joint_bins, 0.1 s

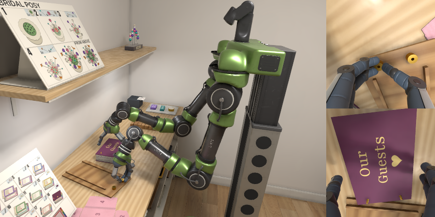R joints -23 26 87 -15 -78 -159, 631 -14 61, -4 -2 -100, -100 0 4, 126, tips 0 -83 141, 12 82 142, -12 82 142. L joints -11 2 115 -35 -95 -127, 491 205 25, 0 0 -100, 61 79 -1, 4, tips 0 11 144, 12 -11 146, -12 -11 146. Torso joints 564. Base. Camera 155 1095 760, 17 -92 -36, -98 -20 6

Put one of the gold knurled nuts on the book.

128 124 141 123 123 126 255 128 128 128 128 128 128 128 128 128 128 130 132 127 123 125 0 128 128 128 128 128 128 128 128 128 128 128 128 128
